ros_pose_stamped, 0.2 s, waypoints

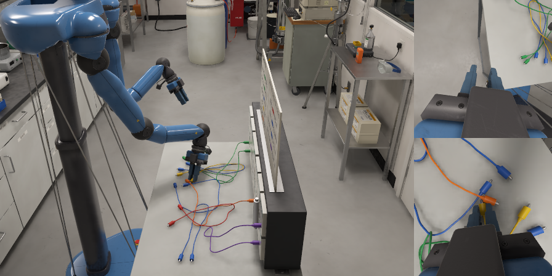R 417 -84 18, -26 -42 -87, -85 52 0, 14. L 409 352 221, 45 -21 -87, -42 -91 0, 28. Base. Camera 366 -1627 1094, 7 87 -49, 100 -9 -3
right_pose: {position: {x: 0.4171, y: -0.0836, z: 0.0184}, orientation: {x: 0.473, y: -0.843, z: 0.126, w: 0.223}}
right_gripper: {position: 0.0140}
left_pose: {position: {x: 0.4088, y: 0.3523, z: 0.2213}, orientation: {x: 0.944, y: -0.208, z: 0.251, w: 0.055}}
left_gripper: {position: 0.0276}
base: {forward: 0.0000, left: 0.0000, turn_left: 0.000}

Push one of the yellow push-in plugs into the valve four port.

right_pose: {position: {x: 0.4164, y: -0.0840, z: 0.0177}, orientation: {x: 0.474, y: -0.843, z: 0.125, w: 0.223}}
right_gripper: {position: 0.0002}
left_pose: {position: {x: 0.4089, y: 0.3522, z: 0.2215}, orientation: {x: 0.944, y: -0.208, z: 0.251, w: 0.055}}
base: {forward: 0.0001, left: -0.0001, turn_left: 0.000}
